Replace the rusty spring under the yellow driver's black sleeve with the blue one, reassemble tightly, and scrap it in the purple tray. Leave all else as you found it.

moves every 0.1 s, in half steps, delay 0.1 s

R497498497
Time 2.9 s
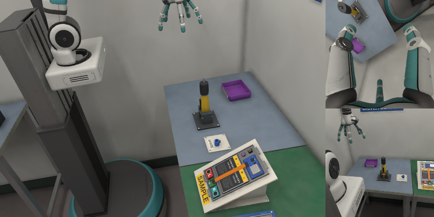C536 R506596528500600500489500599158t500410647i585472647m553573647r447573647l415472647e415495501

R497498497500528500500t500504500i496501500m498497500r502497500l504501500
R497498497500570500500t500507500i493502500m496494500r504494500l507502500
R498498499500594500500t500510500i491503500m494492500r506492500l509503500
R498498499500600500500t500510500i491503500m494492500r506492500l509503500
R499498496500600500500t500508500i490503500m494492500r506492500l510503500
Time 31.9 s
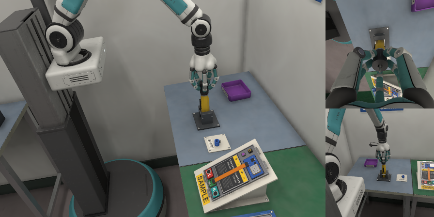C536 R524647477500600500565500424032t500475647i525492647m514519648r486519647l478492648e451514487

R498498499500398500500t500517491i475507487m487481487r513483488l521508487
R498498499500398500500
R498498499500398500500r513483488
R498496499500396500500t500515492i477505487
R498496499500396500500m489481487
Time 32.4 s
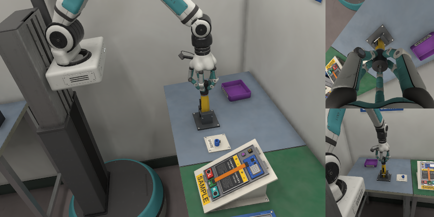C536 R524647477500600500599500512029t500477646i523494647m513519647r487518646l479493646e451514487

R498496499500398500500
R498496499500398500500
R497496497500396500500
R497496497500396500500
R497496497500398500500
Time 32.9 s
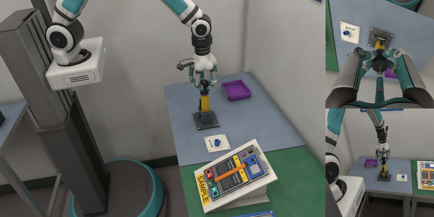C536 R524647477500600500544500590029t500478646i523494647m513519646r487518646l479493646e451514487

R497496497500398500500
R497496497500398500500
R497496497500396500500
R497496497500396500500
R497496497500398500500
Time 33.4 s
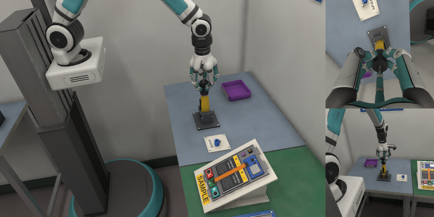C536 R524647478500600500450500587029t500477646i523494647m513519646r487518646l479493646e451514487

R497496497500398500500
R497494497500414500500i477504488m490480488r513482488l520509488
R497492497500454500500
R497492497500486500500
hold
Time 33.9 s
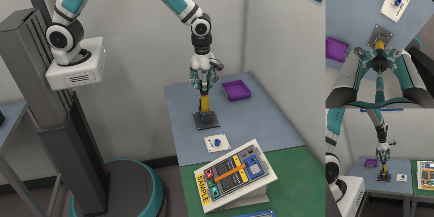C536 R524646477500600500406500534029t500477646i523493647m513518646r487518646l479493646e451513487

hold
R497472497
R497446497
R499430498499502498500m487482488r511481488l520507488
R498424501500502500500i478505488m485484488r508479488
